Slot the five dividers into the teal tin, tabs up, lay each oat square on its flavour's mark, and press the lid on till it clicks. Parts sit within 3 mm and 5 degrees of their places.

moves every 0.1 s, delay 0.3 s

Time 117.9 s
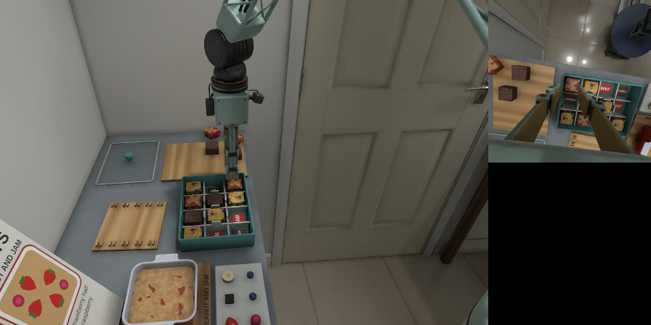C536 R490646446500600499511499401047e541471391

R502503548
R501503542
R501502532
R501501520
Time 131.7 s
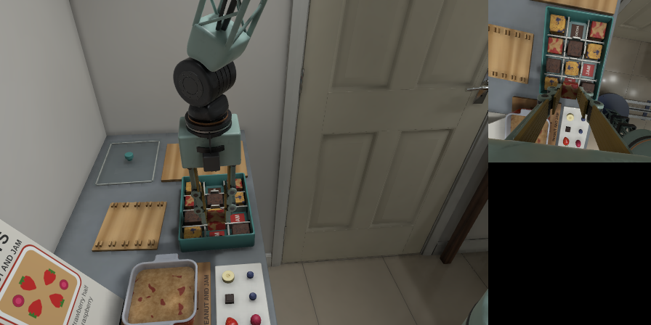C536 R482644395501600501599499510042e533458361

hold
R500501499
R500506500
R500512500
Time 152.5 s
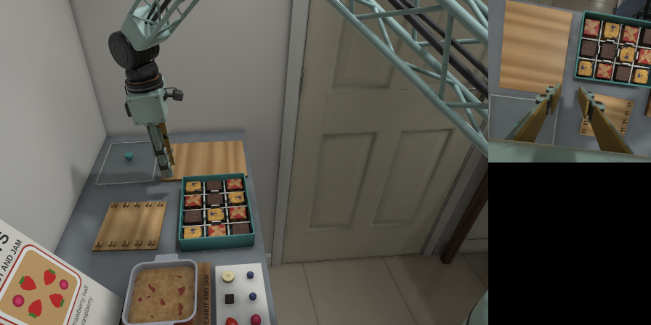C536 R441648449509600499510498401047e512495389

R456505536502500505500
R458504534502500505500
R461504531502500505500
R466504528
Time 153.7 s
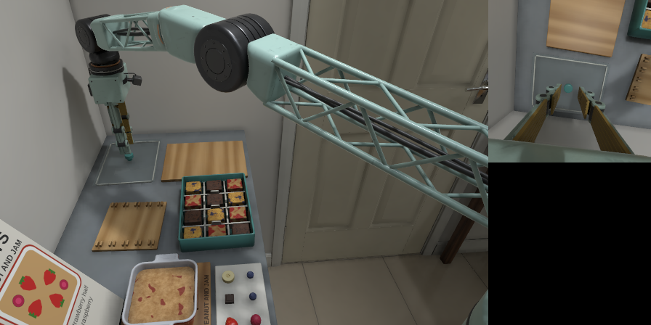C536 R404650479501600499510499401047e495553406

hold
hold
R499506502500500500497
R499513503
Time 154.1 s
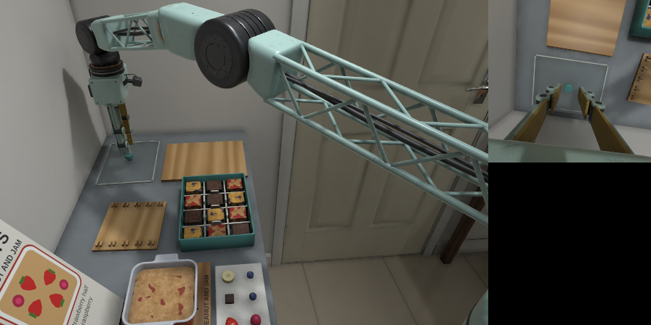C536 R404650479500600500510500401047e495551405

R499522503
R500524501
R500520501
R500513500
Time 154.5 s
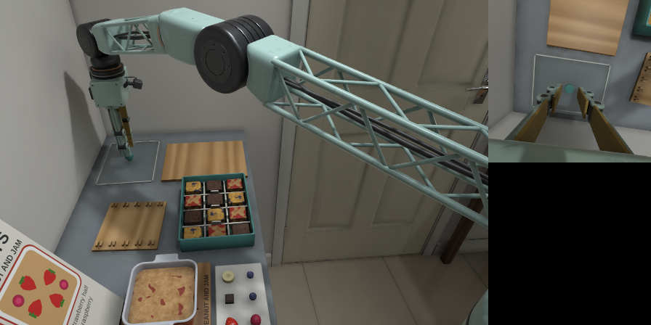C536 R404653480501600500510500401044e495553406

R500506500
hold
hold
hold
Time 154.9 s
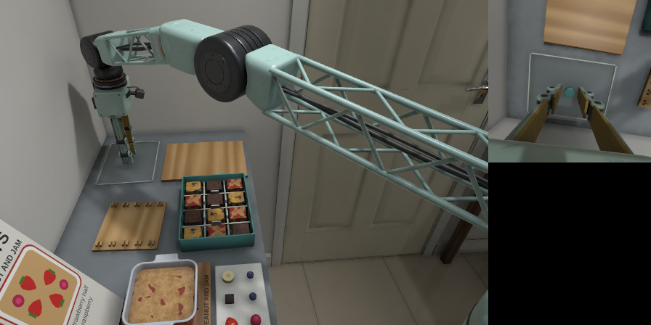C536 R404660480501600500510500401044e494558407

R500500500500500500460
R500500500500500500460
R500500500500500500460
R500500500500500500464
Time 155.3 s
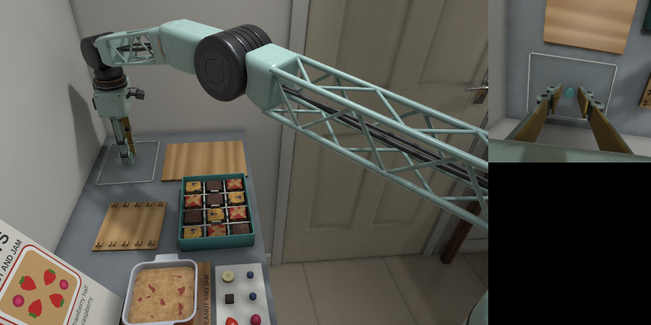C536 R404661480500600500510500401044e494558406

hold
hold
R500498500
R500491500
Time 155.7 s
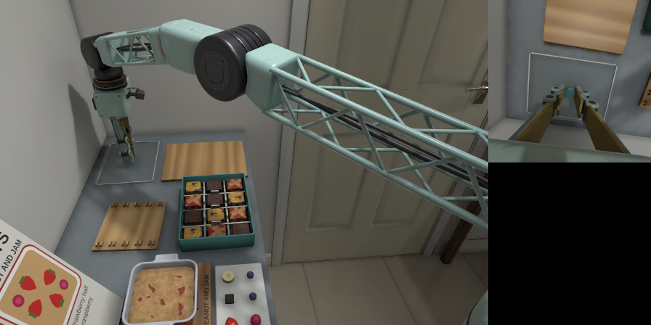C536 R404661480500600500510500401026e494558406

R500481500
R503469498
R506462495
R513469489
R520482484
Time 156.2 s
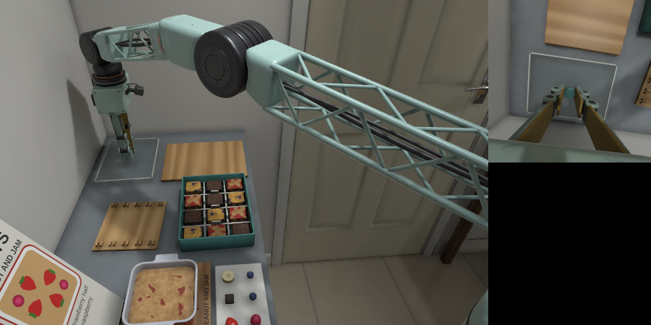C536 R404656480500600500510500401026e495556406

R524492481
R528492477
R532495474
R537498470
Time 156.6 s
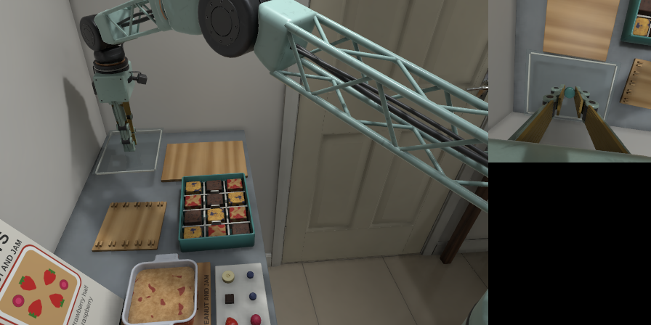C536 R410646475500600501510501401026e498536403

R541499467
R544499464
R545499463
R545499463
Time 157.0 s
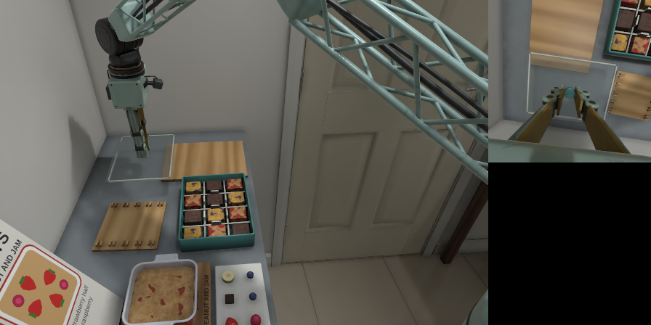C536 R424645463499600501510502401026e506511397

R545500463
R545500463
R545500463
R545500463
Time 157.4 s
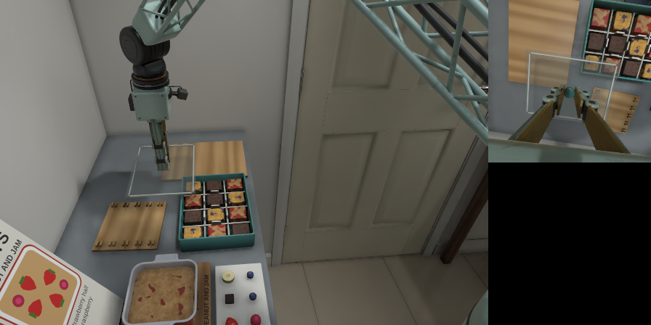C536 R442646448498600502510502401026e516491389

R545500463
R544500464
R540500467
R533500473
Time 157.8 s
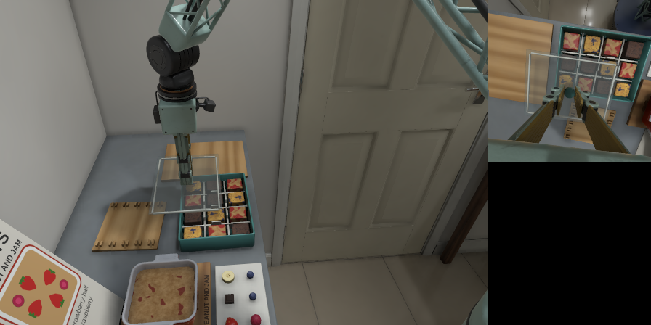C536 R459646434498600502510502401026e524477382

R523500481
R513500489
R505500496
R501500499
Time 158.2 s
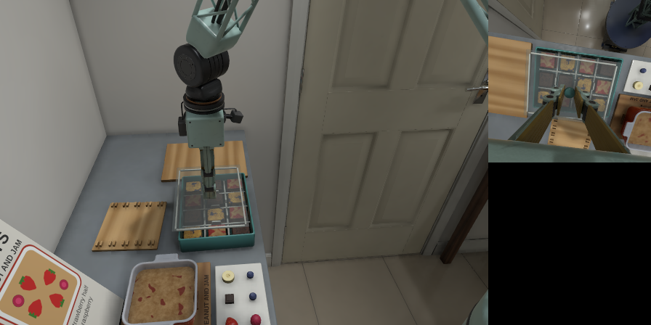C536 R477646419499600501510502401026e532467376

hold
hold
R499503501
R500507501
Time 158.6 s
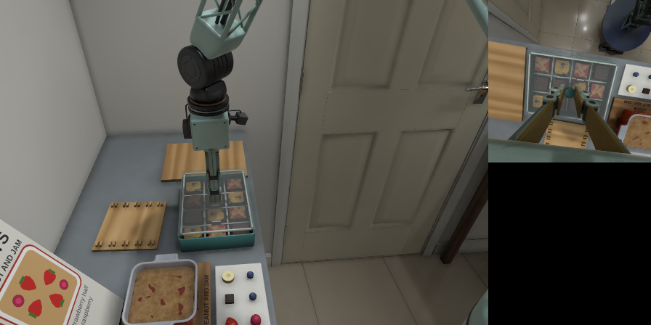C536 R480646417501600500510500401026e533466375

R500509501
R500507500
R500507500
R500508500
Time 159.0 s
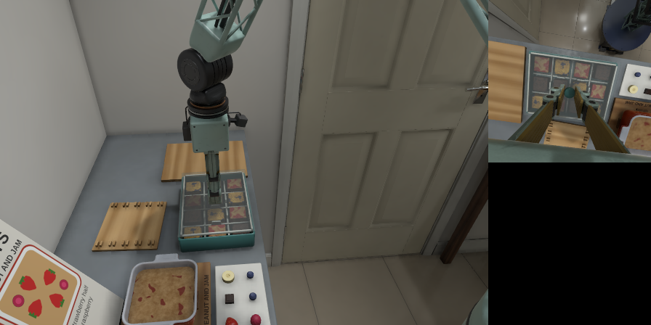C536 R480649418501600500510500401026e532467375

R500509500
R500511500
hold
hold
